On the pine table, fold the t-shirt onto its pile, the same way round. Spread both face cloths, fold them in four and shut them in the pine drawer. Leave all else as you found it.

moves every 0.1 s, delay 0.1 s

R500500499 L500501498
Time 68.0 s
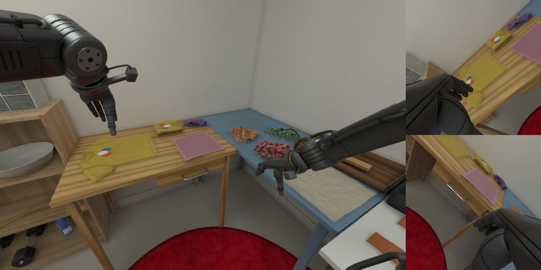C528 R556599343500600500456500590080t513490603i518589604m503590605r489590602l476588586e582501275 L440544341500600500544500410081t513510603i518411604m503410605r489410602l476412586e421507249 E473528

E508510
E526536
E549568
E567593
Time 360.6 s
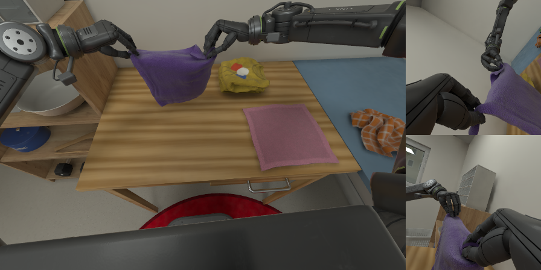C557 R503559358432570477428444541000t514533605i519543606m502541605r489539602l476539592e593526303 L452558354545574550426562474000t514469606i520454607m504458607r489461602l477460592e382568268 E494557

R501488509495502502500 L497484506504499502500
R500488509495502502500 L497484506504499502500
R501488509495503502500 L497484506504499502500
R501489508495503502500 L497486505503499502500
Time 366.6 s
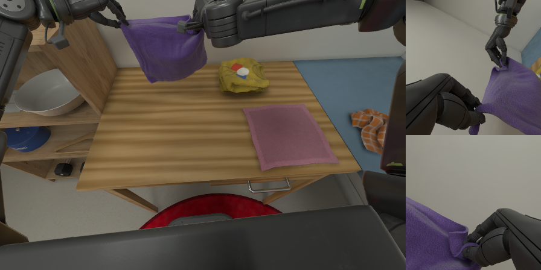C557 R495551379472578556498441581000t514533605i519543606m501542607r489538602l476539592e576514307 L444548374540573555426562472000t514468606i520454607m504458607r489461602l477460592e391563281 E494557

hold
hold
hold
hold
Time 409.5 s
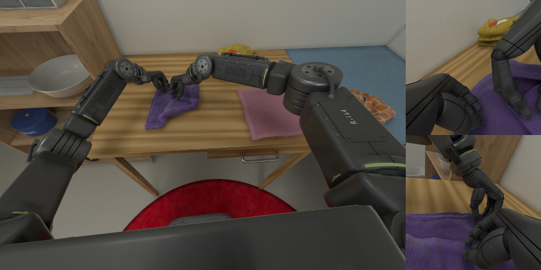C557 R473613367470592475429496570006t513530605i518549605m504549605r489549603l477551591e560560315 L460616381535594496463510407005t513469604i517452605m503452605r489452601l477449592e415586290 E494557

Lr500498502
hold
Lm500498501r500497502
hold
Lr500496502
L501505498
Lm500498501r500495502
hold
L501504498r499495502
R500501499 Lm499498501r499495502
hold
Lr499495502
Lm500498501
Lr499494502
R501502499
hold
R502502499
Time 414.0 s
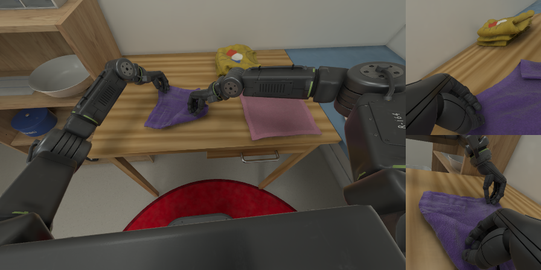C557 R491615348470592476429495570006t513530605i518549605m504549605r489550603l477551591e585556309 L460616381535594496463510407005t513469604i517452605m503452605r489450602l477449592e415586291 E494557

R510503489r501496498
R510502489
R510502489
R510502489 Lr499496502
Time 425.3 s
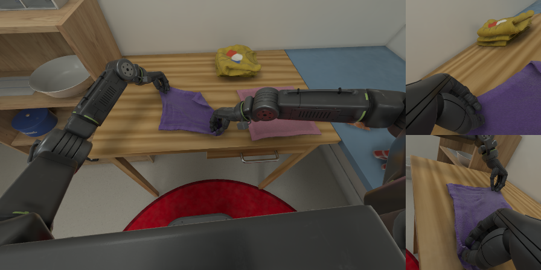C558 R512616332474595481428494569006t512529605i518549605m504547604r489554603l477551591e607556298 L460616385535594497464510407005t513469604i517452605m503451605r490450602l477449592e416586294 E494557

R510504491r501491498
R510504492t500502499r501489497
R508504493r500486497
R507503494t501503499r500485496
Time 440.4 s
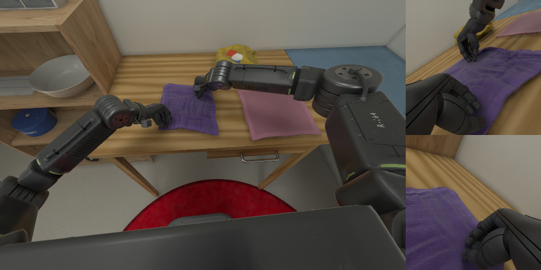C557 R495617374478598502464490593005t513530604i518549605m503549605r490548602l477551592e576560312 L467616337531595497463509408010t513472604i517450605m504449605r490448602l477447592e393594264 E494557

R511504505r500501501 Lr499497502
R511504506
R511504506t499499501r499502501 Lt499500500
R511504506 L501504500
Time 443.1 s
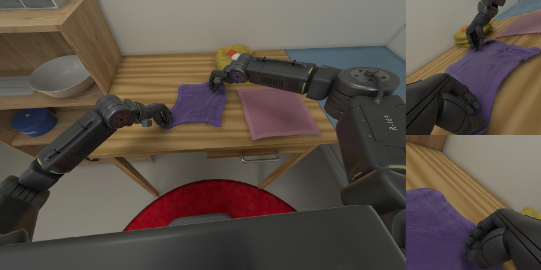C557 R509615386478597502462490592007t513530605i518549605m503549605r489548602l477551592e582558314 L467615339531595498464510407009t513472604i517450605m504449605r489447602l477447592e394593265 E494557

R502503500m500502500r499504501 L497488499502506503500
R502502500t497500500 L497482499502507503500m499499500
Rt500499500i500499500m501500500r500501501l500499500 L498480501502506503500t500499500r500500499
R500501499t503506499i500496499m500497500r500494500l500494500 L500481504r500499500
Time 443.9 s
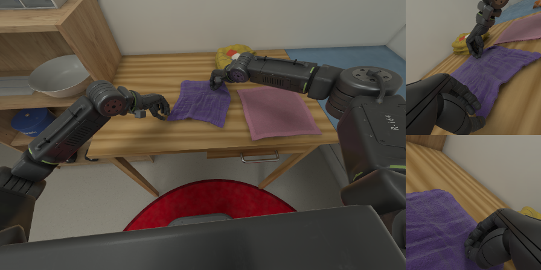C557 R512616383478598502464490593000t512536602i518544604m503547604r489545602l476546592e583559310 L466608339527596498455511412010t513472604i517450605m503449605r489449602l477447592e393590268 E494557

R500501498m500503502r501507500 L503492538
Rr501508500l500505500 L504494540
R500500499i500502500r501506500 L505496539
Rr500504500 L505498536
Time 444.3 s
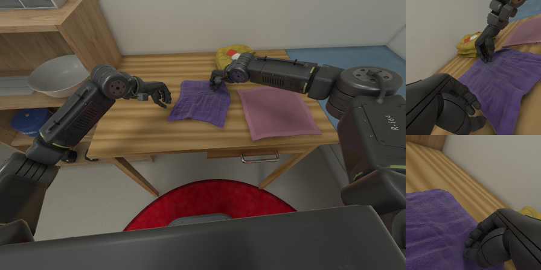C557 R512616383478598502464490593003t512532604i517548606m503548605r490549602l476550592e583559309 L467604352527596497454510412010t513472604i517450605m503450606r489449602l477447592e399588277 E494557

Rt501498500r499499500 L507500533
L509502531
Rm500502500r500497500 L511504529
Rr500498500 L513507528
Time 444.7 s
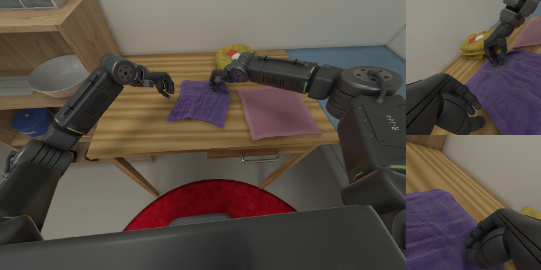C557 R512616383478598502464490593005t512531604i517549605m503548605r490552602l476550592e583559309 L469604362527596497454510412010t513472604i517450605m503450606r489449602l477447592e406586284 E494557

L516509527
Rm500500501 L517511527
R500500499m500499500 L517511524
L515511520
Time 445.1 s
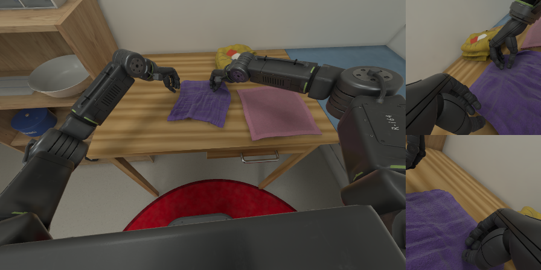C557 R512616383478598502464490593007t513530604i517549605m503549605r489549602l476550592e583559309 L474606372527596497454510412010t513472604i517450605m503450606r489449602l477447592e415585290 E494557

L512510515
L509508511
L506505506
hold
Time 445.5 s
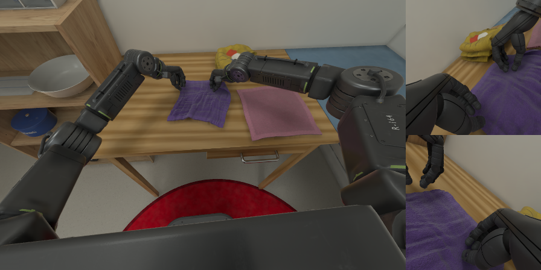C557 R512616383478598502464490593006t513530604i517549605m503548605r489549602l476550592e583559309 L478610379527596497454510412010t513472604i517450605m503450606r489449602l477447592e422584294 E494557

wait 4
R499500498 L499501499
hold
hold
hold
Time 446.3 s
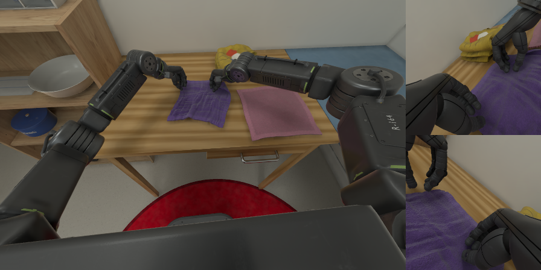C557 R512616383478598502464490593006t513530604i517549605m503548605r489549602l476550592e583559309 L479610379527596498454511412010t513472604i517450605m503450606r489449602l477447592e423584294 E494557

L500501501
L502502503
L504504505
L506505507
L508507510500501500500
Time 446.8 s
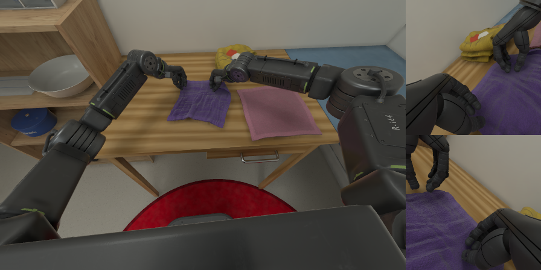C557 R512616383478598502464490593006t513530604i517549605m503548605r489549602l476550592e583559309 L480611381527596498454511412010t513472604i517450605m503450606r489449602l477447592e424584295 E494557

L509507512
L509507512
L508506511501500500500
L506506508
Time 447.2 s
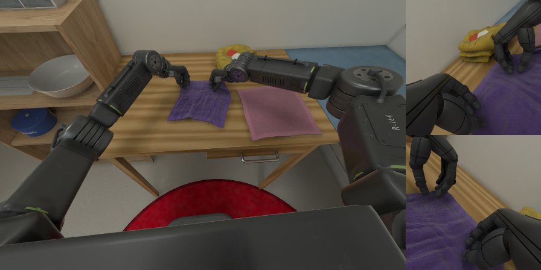C557 R512616383478598502464490593006t513530604i517549605m503548605r489549602l476550592e583559309 L482613384527596497454510412010t513472604i517450605m503450606r489449602l477447592e429582297 E494557

L504504506
hold
L501501501
hold
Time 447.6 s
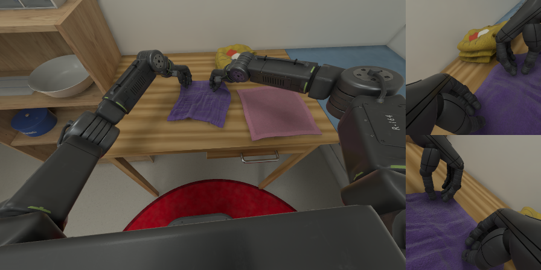C557 R512616383478598502464490593006t513530604i517549605m503548605r489549602l476550592e583559309 L484614387527596498454511412010t513472604i517450605m503450606r489449602l477447592e433581299 E494557

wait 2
L500501499
L500502499
L500503499
R499501499 L501503498
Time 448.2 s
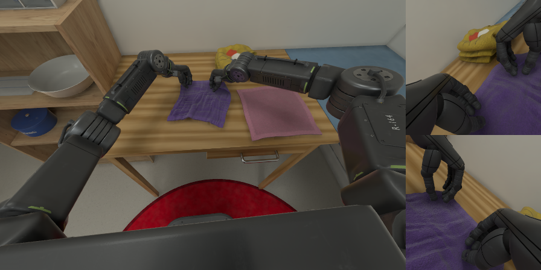C557 R512616383478598502464490593006t513530604i517549605m503548605r489549602l476550592e583559309 L484615387527596498454511412010t513472604i517450605m503450606r489449602l477447592e433581299 E494557

L501503498
L501503498
L500504499
L500504499
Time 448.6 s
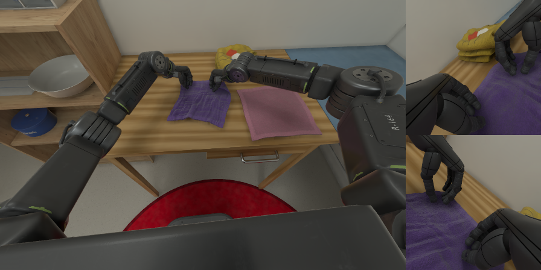C557 R512616383478598502464490593006t513530604i517549605m503548605r489549602l476550592e582559309 L485615387527596498454511412010t513472604i517450605m503450606r489449602l477447592e434581299 E494557

L501504499
hold
L500504498m500499500
L498504498
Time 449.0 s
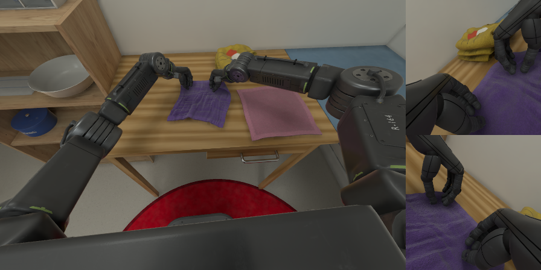C557 R511616383478598502464490593006t513530604i517549605m503548605r489549602l476550592e582559309 L485616387527596498454511412010t513472604i517450605m503450605r489449602l477447592e434581299 E494557

L496503498
L494503498
L492504498r501500500
L490504498t499501501
L489505498
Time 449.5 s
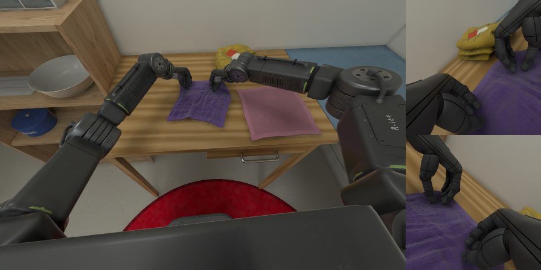C557 R511616383478598502464490593006t513530604i517549605m503548605r489549602l476550592e582559309 L483617387527596498454511412009t513471604i517450605m503449605r489449602l477447592e433582299 E494557

L488505498t499502501r500501501
L487506498
L486507497
L486507497t498504501r499500500
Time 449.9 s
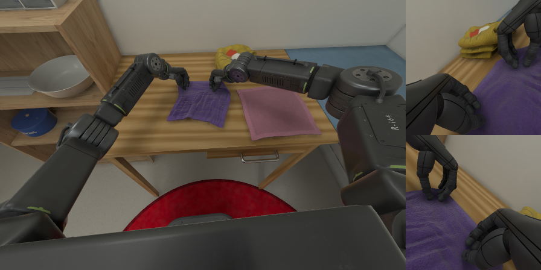C557 R511616383478598502464490593006t513530604i517549605m503548605r489549602l476550592e582559310 L480617387527596499454512412008t514470604i517450605m503449605r490449602l477447592e431582298 E494557

L486507497r499500500
L486507498t497505501
L486507498
L486508498
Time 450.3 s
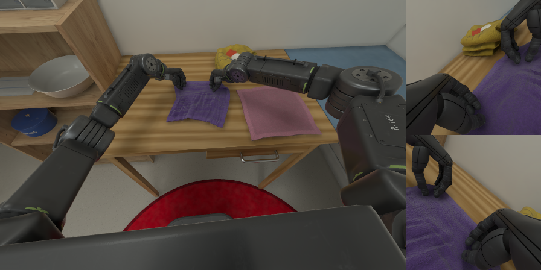C557 R511616383478598502464490593006t513530604i517549605m503548605r489549602l476550592e582559310 L477617387527596499454512412008t514470605i517450605m503449605r490449602l477447592e429583298 E494557

L486507498t496506500
L486508497499500500500
Rt499500500 L485508497t495507500
L485508497
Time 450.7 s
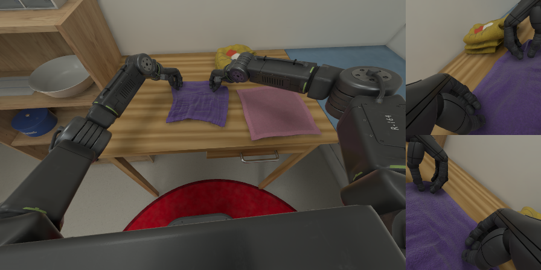C557 R511616383478598502464490593006t513530604i517549605m503548605r489549602l476550592e582559310 L473617387527596499454512412009t514471604i517450605m503449605r490449602l477447592e427583297 E494557

L485508497r499500501
L486508498t499499500i500502500m500501500r500504500l500505500
L486508498t501492498i500505498m500503499r500505500l500506500
L485508498t502485495i500508497m500504498r500503499
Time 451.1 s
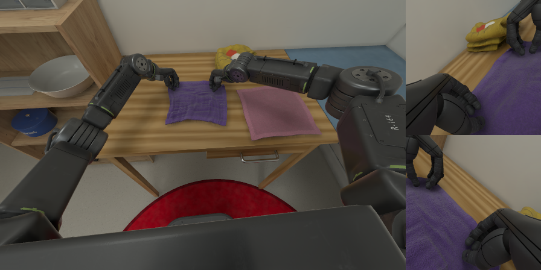C557 R511616383478598502464490593006t512530604i517549605m503548605r489549602l476550592e582559310 L469617387527596499453512412010t513472604i517450605m503449605r490450602l477448592e425583296 E494557

L485508497t501486495i500507497m500504498
L486508497t500493498i500503499m500502500l500501500
L486507497t500498500i500502500r500498501
L486507497t500501501i500501500m500500501r500497502l500501500
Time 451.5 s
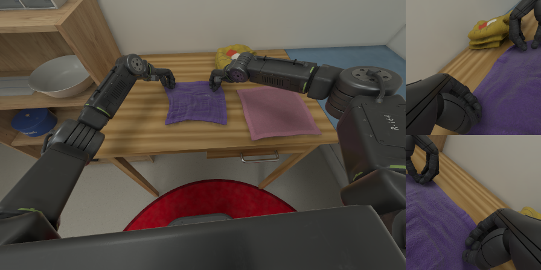C557 R511616383478598502464490593006t512530604i517549605m503548605r489549602l476550592e582559310 L466617386527596499453512412000t513462601i518455604m503453603r490454600l477453592e423583295 E494557

L486507497t500502501l500502500
L486508497t500503501i500501500r499496502
L488508497t500504501i500500501
L489508498t500504501m500499501
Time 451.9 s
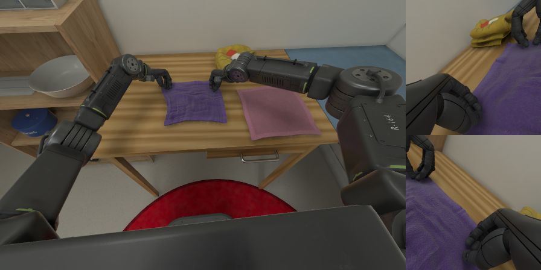C557 R511616383478598502464490593006t512530604i517549605m503548605r489549602l476550592e582559310 L462617386527596499453512412000t513464602i518454604m504453604r490453600l477455592e421583295 E494557

L491507498t499504501i500499500
hold
Lt499504501r500497501
L496507498
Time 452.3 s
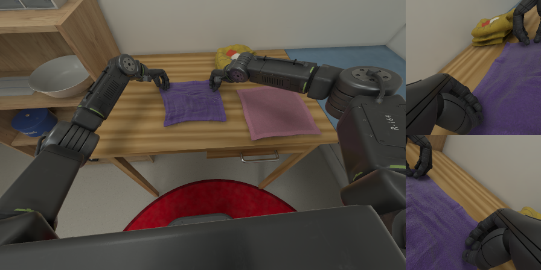C557 R511616383478598502464490593006t512530604i517549605m503548605r489549602l476550592e582559310 L459617386527596499453512412001t513466603i518454605m504453604r490452601l477455592e420583294 E494557

hold
Lr499497502
Lr499497502
hold
R500500499 L497506499
R499499499 L497504499i500499501
R499497499 L498501499
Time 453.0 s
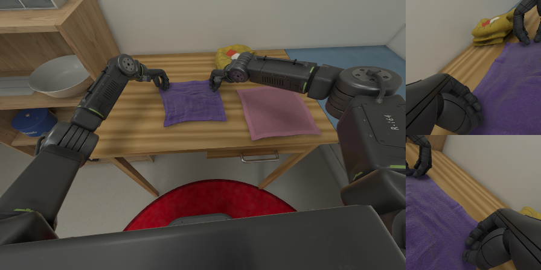C557 R511616383478598502464490593006t512530604i517549605m503548605r489549602l476550592e582559310 L459617386527596499453512412002t513467603i518453605m504452604r490451601l477455592e420583294 E494557

R499496500 L498499499
R500496500 L499497499t500503501
R500496499 L499497499r500498501
Lr500499500
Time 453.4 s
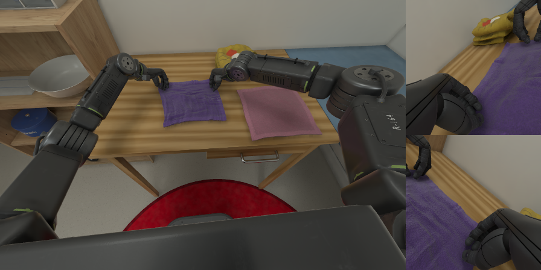C557 R511615383478598502464490593006t512530604i517549605m503548605r489549602l476550592e583558309 L459616386527596498454511412004t513469603i518452606m504452604r490450602l477455592e420583294 E494557

hold
L500499498
Lr500499500
Lt500502501i500497500m500497501r500500501l500494500
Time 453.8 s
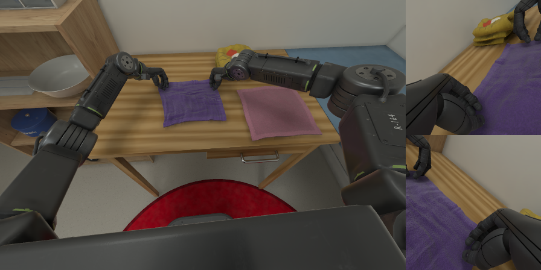C557 R512614383478598502464490593006t512530604i517549605m503548605r489549602l476550592e583558309 L459616385527596498454511412006t513470604i518452606m504452605r490449602l477455592e420583294 E494557

hold
R500499499t500494500i500506500m500506500r500506500l500506500 L500499499t500506501i500493500m500493501r500496500l500491500
R500496498t500489500i500511500m500512500r500509500l500512500 L501494498t500510500i500489500m500489500r500492500l500490500
R500491497t500484500i500516500m500516500r500513500l500514500 L501488497501500500500t500515500i500485500m500487500r500487500l500485500
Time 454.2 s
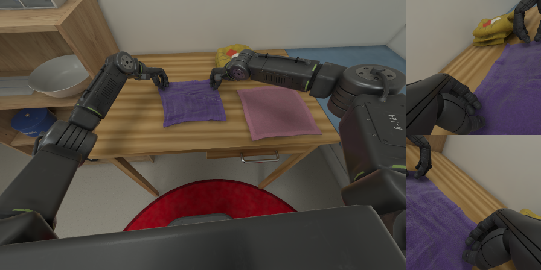C557 R512614383478598502464490593006t512529604i517549605m503549605r489549602l476550592e583558309 L459616385527596498454511412010t513472605i518450605m504450605r490449603l477450592e420583294 E494557

R500486496t500482500i500518500m500517500r500515501l500518500 L501481496t500518500i500483500m500486500r500484500l498481500
R501483495t500485500i500515500m500514500r500512501l501512500 L502478495t500514500i500486500m500486500l500486500
R501483494m500509500r500512500 L503479494501500500500r500490499l501492500
R501484493 L504482492500499500500
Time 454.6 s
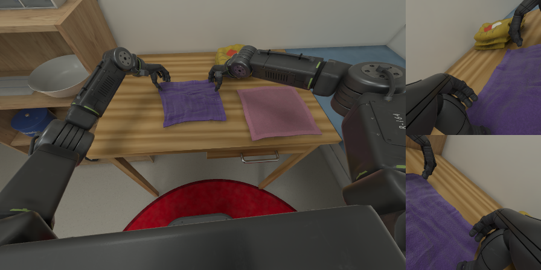C557 R512611382478598502464490593042t512512605i517567606m503566605r489565603l476569592e584556309 L459611385527596499454512412042t513488605i518433606m504435606r490434603l476432592e418582294 E494557

R501486492500501499500l500501500 L505485491500498501500r500497500l501499500
R501488491499502498500l500501500 L505488489500496502500l500498499
R501490491499504497500 L505490488500493504500
R501491491499504496500l500501500 L506491486499490505500
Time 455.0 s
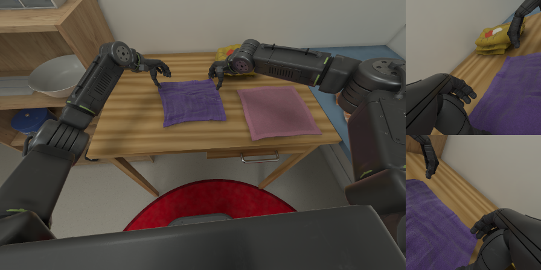C557 R512605380479598502465491593055t512505604i517573605m503573605r489574602l477573592e586553308 L461605382526597499455512411054t512494605i518427606m504427605r490427602l477427592e416581293 E494557

R501492490499505495500l500502500 L507492485499488505500l500500501
R501493490499506494500e497488502 L507493484498487506500l501501501
R501494489499507494500e495487502 L507494483498485508500e497497499
R500494489499508493500 L508495481498483509500l500499500e496494501
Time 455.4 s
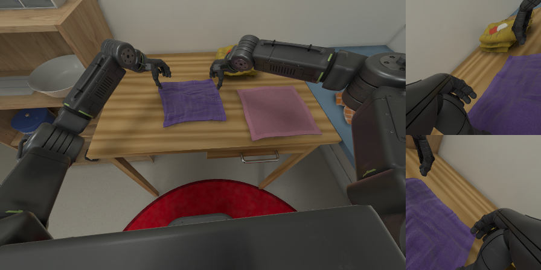C557 R513602377484599502470493595055t512505604i517573605m503573605r489574602l477575592e586551308 L462602378520598501466508406055t512494605i518427606m504427605r490427602l477425592e413582291 E494557

R501496488498509492500 L509496480498481510500e497490504
R501496489498509492500 L509497480498480510500e497485506
R501498490498508492500 L508498482498481509500e500483508
R501499491499507493500 L507498484498484508500e501479510
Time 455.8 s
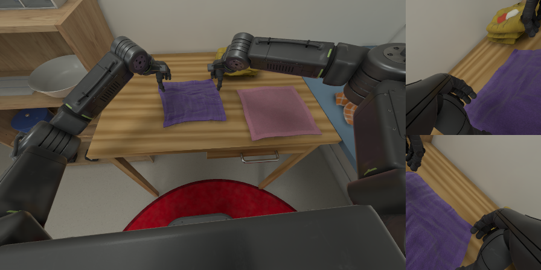C557 R513601374491600501477497597055t512505604i517573605m503573605r489574602l477575592e585547309 L464601373511599502483504402055t512494605i518427606m504427605r490427602l477425592e411580291 E494557

R500500492499506494500 L506499488498487506500e499474510
L503500491498491504500e498474509
R500500497 Le498481506
R500500498500501499500 L500501497499498501500
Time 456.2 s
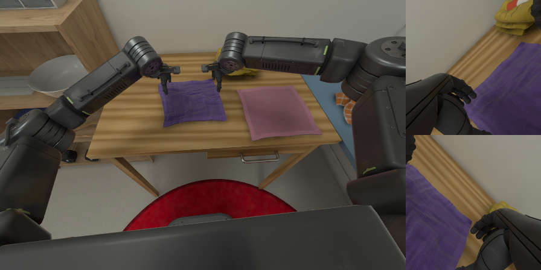C557 R514600372499600500486500599055t512505604i517573605m503573605r489574602l477575592e583545310 L467600368501600501502501400055t512494605i518427606m504427605r490427602l477424592e410572294 E494557

hold
hold
hold
R499501502500499500500t500503500i500498500m500497500r500497500l500498500 L500500497t500499500i500502500m500503500r500503500l500503500
R498501504500498501500t500509500i500492500m500492500r500492500l500493500 L500500494500501499500t500493500i500507500m500508500r500508500l500508500e496495499
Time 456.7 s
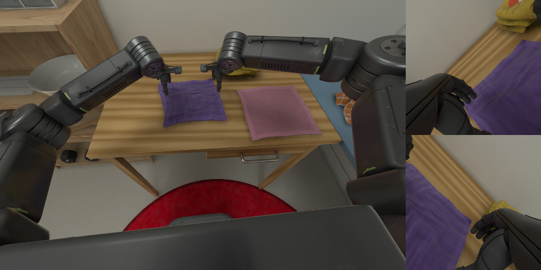C557 R514600371500600500486500599055t512505604i517573605m503573605r489574602l477575592e582545310 L466600367500600500503500400055t512494605i518427606m504427605r490427602l477424592e410570294 E494557

R496501508501497502500t500512500i500489500m500488500r500488500l500490500 L500500490501503499500t500490500i500511500m500512500r500512500l500512500e492494497
R494501510502496503500t500512500i500489500m500488500r500488500 L501501488501504498500t500490500i500511500m500512500r500512500l500511500e490493496
R491501513502495503500t500510500i500488500m500488500r500488500l499492499 L503501485501505497500t500490500i500512500m500513500r500512500l500511500e486490494
R490502516502494504500t500510500i500487500m500488500r500488500l500490500 L504502483501506497500t500490500i500513500m500513500r500512500l500512500e486489494
